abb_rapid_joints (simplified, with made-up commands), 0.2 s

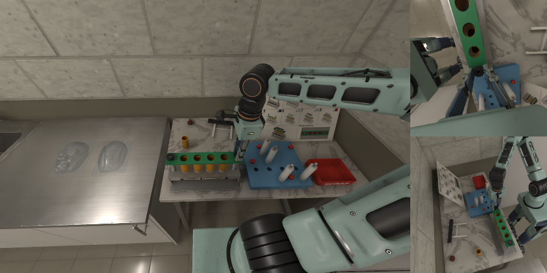R joints 82 50 111 131 -47 77 -40, 331 -3 193, 0 0 -100, 100 3 0, 27. Torso joints 411. Base. Camera -1 132 647, 68 -2 -74, -3 -100 0
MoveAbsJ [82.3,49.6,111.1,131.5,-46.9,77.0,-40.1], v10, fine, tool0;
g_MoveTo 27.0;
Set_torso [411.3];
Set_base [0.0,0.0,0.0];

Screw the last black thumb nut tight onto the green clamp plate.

MoveAbsJ [85.2,44.0,110.1,131.4,-43.1,72.7,-24.9], v150, fine, tool0;
g_MoveTo 21.4;
